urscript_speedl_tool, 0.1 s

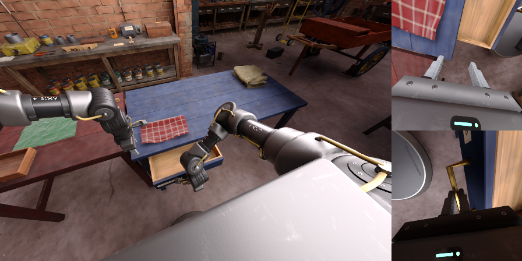R -12 752 243, -10 97 24, -35 -26 90, 12. L -293 543 333, -4 99 9, 37 10 -92, 61. Base. Camera 1456, 0 78 63, 100 0 0

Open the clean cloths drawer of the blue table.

speedl(in_tool([0.000, -0.020, -0.005, 0.06, -0.01, -0.01]), a=5) # right
rq_move(255) # right
speedl(in_tool([0.000, 0.000, 0.000, 0.00, 0.00, 0.00]), a=5) # left
rq_move(114) # left
set_base([0.000, 0.000, 0.00])
